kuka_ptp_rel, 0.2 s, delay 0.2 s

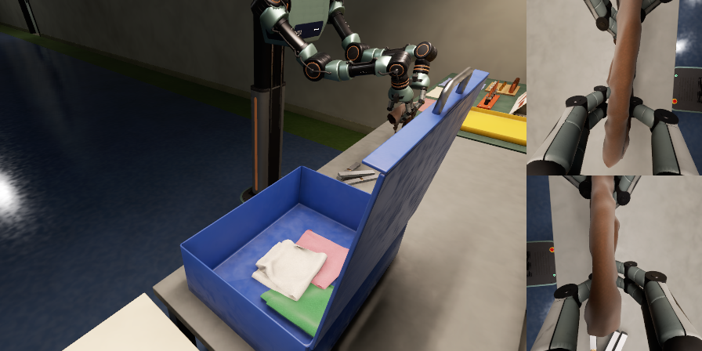R joints 42 -10 62 14 -95 9, 646 -58 994, 11 39 -92, 99 -2 11, 0, tips 0 -9 143, 12 2 144, -12 2 144. L joints 42 -11 62 14 -95 9, 646 47 995, 11 -39 -91, -99 -2 -11, 0, tips 0 12 142, 12 0 145, -12 1 144. Torso joints 823. Base. Camera 1006 -1311 1458, -56 63 -54, 75 66 0

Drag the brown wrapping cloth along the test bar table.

R: PTP_REL {A1 -0.06, A2 0.04, A3 0.13, A4 0.05, A5 -0.06, A6 -0.01}
L: PTP_REL {A1 -0.04, A2 -0.06, A3 0.09, A4 -0.08, A5 -0.04, A6 0.02}
SET_base({forward -6.7, left -6.3, turn_left -0.09})
